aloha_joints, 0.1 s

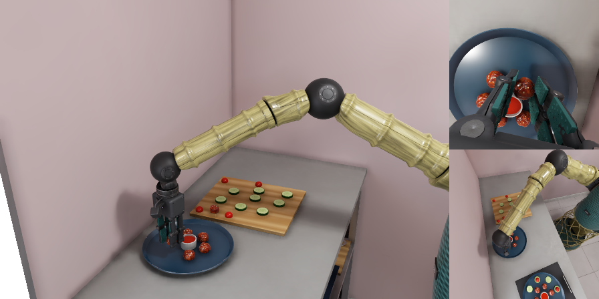R joints 120 1 36 63 -34 -67 -35, 920 29 869, -1 0 -100, 94 -35 -1, 30. Torso joints 481. Base. Camera 384 1049 1659, 31 -86 -41, -94 -33 -1
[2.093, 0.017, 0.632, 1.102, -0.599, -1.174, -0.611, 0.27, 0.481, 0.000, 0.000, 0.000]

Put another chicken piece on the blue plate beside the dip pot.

[2.092, 0.017, 0.631, 1.105, -0.599, -1.170, -0.610, 0.25, 0.480, 0.000, 0.000, 0.000]
